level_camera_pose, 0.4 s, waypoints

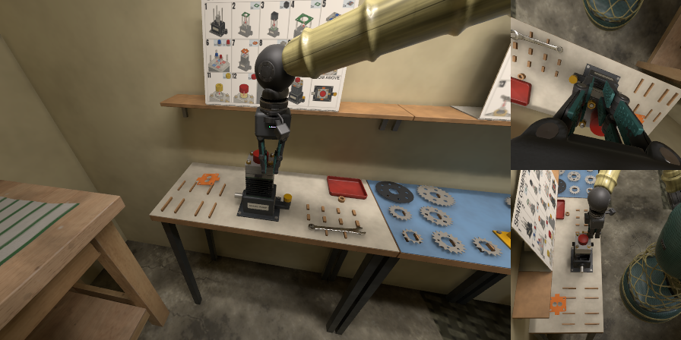R 40 287 444, -1 100 1, -100 -1 9, 19. Camera 508, 0 57 82, 100 0 0
R510572361499600501400499509019

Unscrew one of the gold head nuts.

R511571361500600501400499503000
